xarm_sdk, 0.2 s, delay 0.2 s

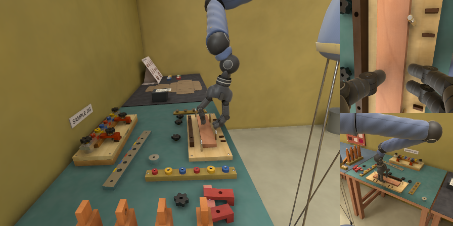R 514 -218 62, 31 4 -95, -94 -13 -31, 34, tips 0 -29 177, 15 28 178, -15 27 178. Camera 511 586 426, 21 -91 -36, -98 -19 -9
arm.set_servo_cartesian([514.1, -218.2, 61.9, -161.9, -0.2, -82.3])
arm.set_gripper_position(188)
arm.move_thumb(0.0, -28.9, 176.7)
arm.move_index(15.2, 27.5, 178.1)
arm.move_middle(-15.2, 27.3, 178.1)

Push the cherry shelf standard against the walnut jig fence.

arm.set_servo_cartesian([530.9, -215.9, 48.7, -162.0, 0.1, -82.3])
arm.set_gripper_position(189)
arm.move_thumb(0.0, -28.6, 176.8)
arm.move_index(15.2, 27.5, 178.4)
arm.move_middle(-15.2, 26.8, 178.4)
